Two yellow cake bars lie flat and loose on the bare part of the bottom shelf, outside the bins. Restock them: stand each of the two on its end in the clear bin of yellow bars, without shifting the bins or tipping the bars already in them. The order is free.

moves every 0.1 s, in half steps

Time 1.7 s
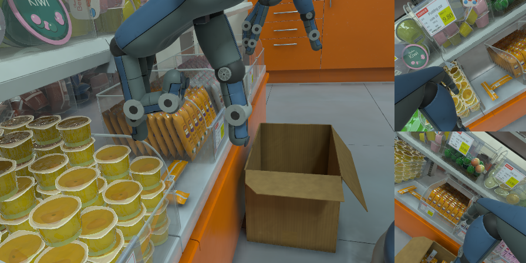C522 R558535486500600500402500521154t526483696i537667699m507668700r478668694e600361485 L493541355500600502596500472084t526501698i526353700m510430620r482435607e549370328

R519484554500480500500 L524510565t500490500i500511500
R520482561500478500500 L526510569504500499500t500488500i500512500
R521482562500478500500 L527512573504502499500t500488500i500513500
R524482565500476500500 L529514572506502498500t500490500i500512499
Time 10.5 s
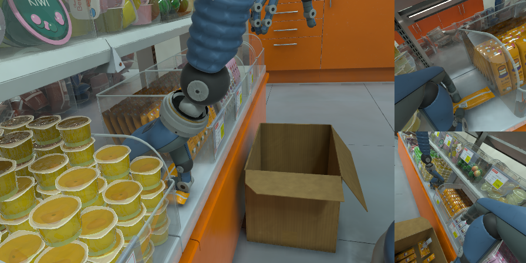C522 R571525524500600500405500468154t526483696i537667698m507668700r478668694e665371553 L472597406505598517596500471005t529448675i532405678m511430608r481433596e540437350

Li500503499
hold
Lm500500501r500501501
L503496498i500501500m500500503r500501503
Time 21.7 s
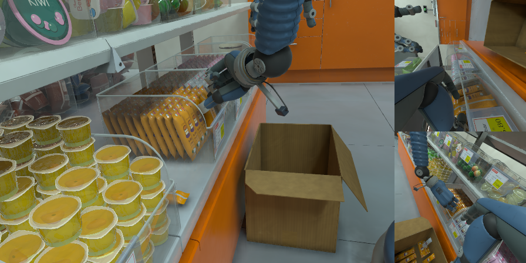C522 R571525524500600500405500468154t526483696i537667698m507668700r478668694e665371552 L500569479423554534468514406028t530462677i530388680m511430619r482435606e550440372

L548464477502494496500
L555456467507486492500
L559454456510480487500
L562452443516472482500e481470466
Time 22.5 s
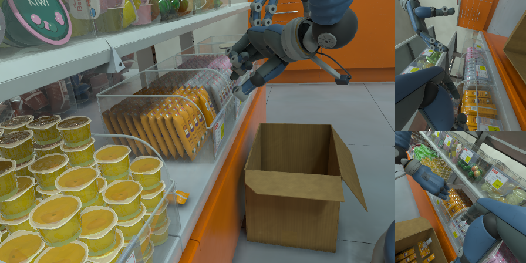C522 R571524524500600500405500468154t526483696i537667698m507668700r478668694e664370552 L520554460427565522502534406028t529463677i530388680m511430619r482435606e543428360

L508488407528448468500
L494496403530444466500e477544419
L486504399530444466500e478550408
L482506397531444465500
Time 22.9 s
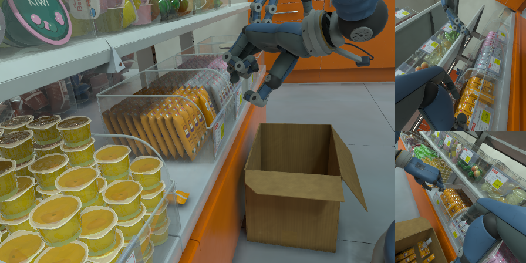C522 R571525524499600500405499468154t526483696i537667698m507668700r478668694e665371553 L520554442438577512542546421028t529463677i530388680m511430619r482435606e538434345

L479506396531444465500
L481506398531442465500
L479508399531442468500e497544406
L478512408532440472500
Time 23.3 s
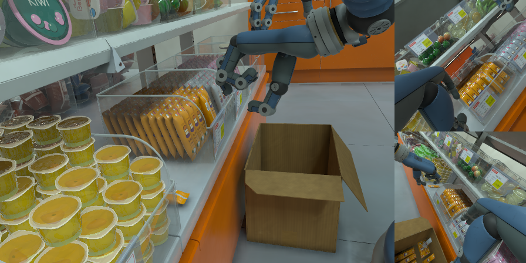C522 R571524524499600500405499468154t526483696i537667698m507668700r478668694e665371553 L518556424453588509576545453028t529463677i530388680m511430619r482435606e536441326

L478518418533440477500
L476522435533438487500
L475526449532436495500
L475530461528432500500e527598512
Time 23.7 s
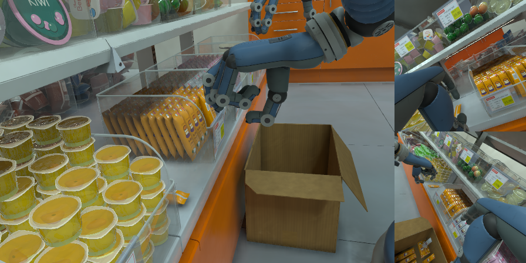C522 R571524524499600500405499468154t526483696i537667698m507668700r478668694e665371553 L513560411460591512591540496028t529463677i530388680m511430619r482435606e538453316

L475532469528432503500
L475534471528430506500
L476534473529430508500
L475534474529430508500
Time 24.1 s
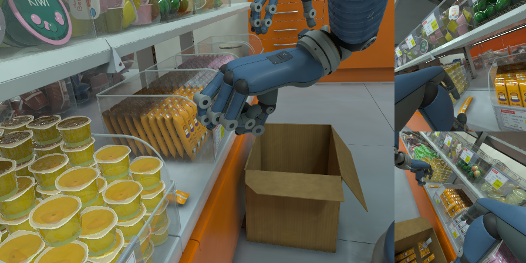C522 R570524524499600500405499468154t526483696i537667698m507668700r478668694e665371553 L509565406455589510585538537028t529463677i530388680m511430619r482435606e544470321

L475534474529432508500e545582541
L472534474529432508500e545576541
L472534474528434506500e545568544
L466536476528436506500e542558546
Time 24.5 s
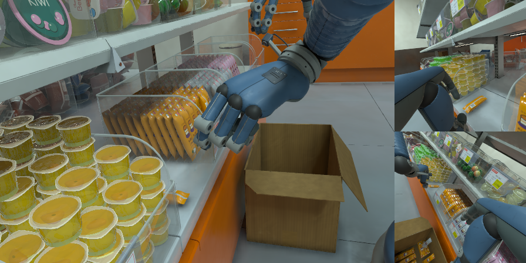C522 R570524524499600500405499468154t526483696i537667698m507668700r478668694e665371552 L503571402449586505558530576028t529463677i530388680m511430619r482435606e552484327

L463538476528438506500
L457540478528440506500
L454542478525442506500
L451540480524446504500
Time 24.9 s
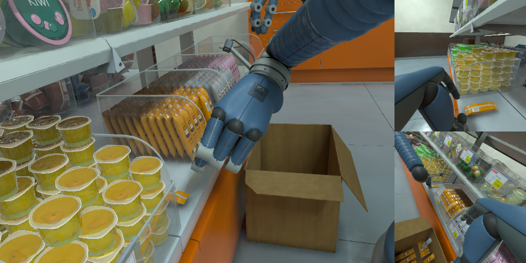C522 R571524524499600500405499468154t526483696i537667698m507668700r478668694e665371552 L494580397445583497516514598028t529463677i530388680m511430619r482435606e558491336

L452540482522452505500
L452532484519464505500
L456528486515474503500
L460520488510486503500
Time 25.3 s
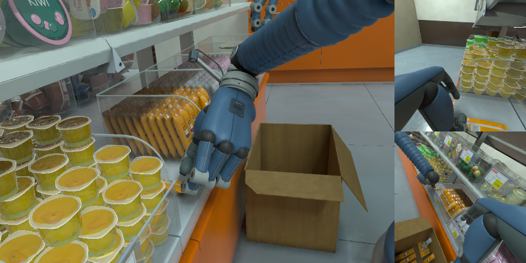C522 R570524524499600500405499468154t526483696i537667698m507668700r478668694e665371552 L485587394445583491488502599028t529463677i530388680m511430619r482435606e562492347

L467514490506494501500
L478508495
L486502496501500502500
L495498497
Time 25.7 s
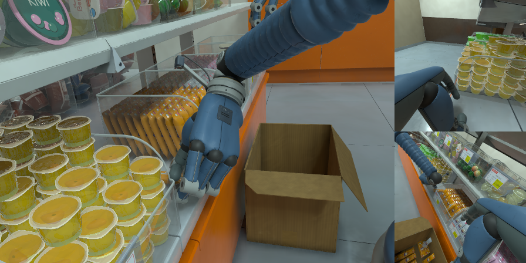C522 R571524524499600500405500468154t526483696i537667698m507668700r478668694e665371552 L480590392445583491485501599028t529463677i530388680m511430619r482435606e563491351

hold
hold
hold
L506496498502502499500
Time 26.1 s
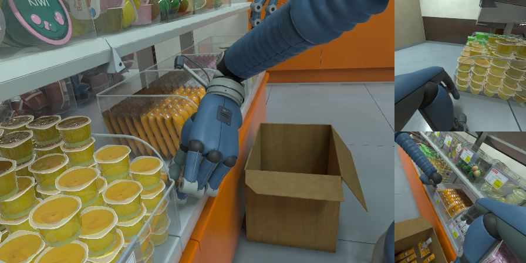C522 R571524524500600500405500468154t526483696i537667698m507668700r478668694e665371552 L479590392444583491485500599028t529463677i530388680m511430619r482435606e563491351

L512492499500504497500
L523484500499510496500
L533478500499514493500
L544472501498518491500e490508449
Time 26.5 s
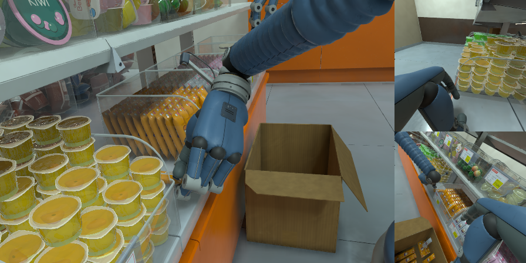C522 R571525524500600500405500468154t526483696i537667698m507668700r478668694e665371553 L483588393446584494490501600028t529463677i530388680m511430619r482435606e561491345

L552468502499520488500
L559466504497522487500
L557466504497522487500
L549472507496522485500
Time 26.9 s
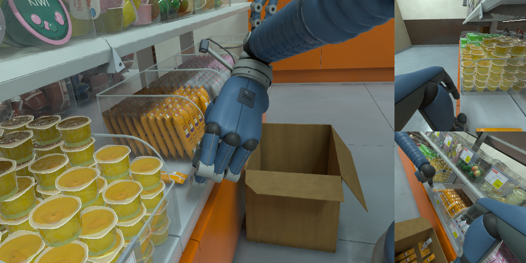C522 R571524524500600500405500468154t526483696i537667698m507668700r478668694e665372553 L494582394452588501505502600028t529463677i530388680m511430619r482435606e558492332

L536478510496522485500
L515488519496522485500
L492498522497522487500
L470510529497520487500
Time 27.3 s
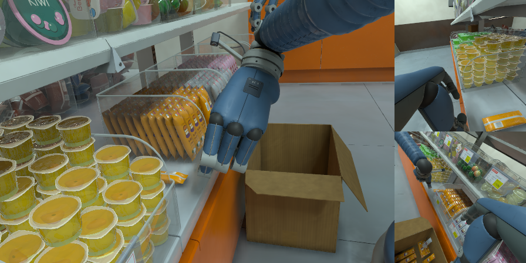C522 R570524524499600500405499468154t526483696i537667698m507668700r478668694e665371553 L498580398460591506520503598028t529463677i530388680m511430619r482435606e556489329

L456516532497520487500
L447520537499520488500e499488541
L443520537500520490500e501490543
L443522535500520490500e503490546
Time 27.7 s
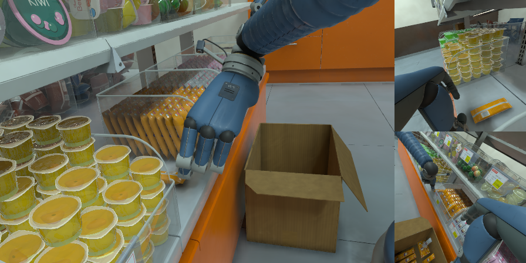C522 R570525524499600500405499468154t526483696i537667698m507668700r478668694e665371553 L490584404468594508531503595028t529463677i530388680m511430619r482435606e555486336

L446522532501520492500e503490546
L452516530502518493500
L461512525502516496500
L472506517502512499500
